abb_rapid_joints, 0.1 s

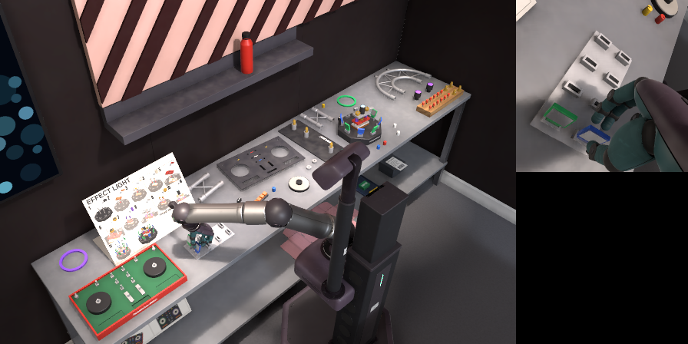R joints -73 51 -39 59 13 92 129, 425 428 58, -1 27 -96, 4 -96 -27, 20, tips 15 29 124, 24 65 125, 6 64 125, -10 40 66, -22 39 60. Torso joints 443. Base. Camera -718 1049 1588, 58 -47 -67, -64 -77 -1
MoveAbsJ [-72.6,51.3,-38.8,58.6,12.9,92.1,128.7], vmax, fine, tool0;
g_MoveTo 20.3;
Set_thumb [15.1,29.3,124.3];
Set_index [23.6,64.6,125.0];
Set_middle [6.2,64.5,125.4];
Set_ring [-10.0,40.4,66.1];
Set_little [-21.6,38.7,59.6];
Set_torso [443.2];
Set_base [0.0,0.0,0.0];

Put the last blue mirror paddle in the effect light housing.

MoveAbsJ [-72.6,51.3,-38.7,58.7,13.0,92.0,128.8], vmax, fine, tool0;
g_MoveTo 14.5;
Set_thumb [15.1,34.3,124.3];
Set_index [23.6,60.6,125.0];
Set_middle [6.3,59.5,125.4];
Set_ring [-10.1,40.4,66.1];
Set_little [-21.3,38.7,59.6];
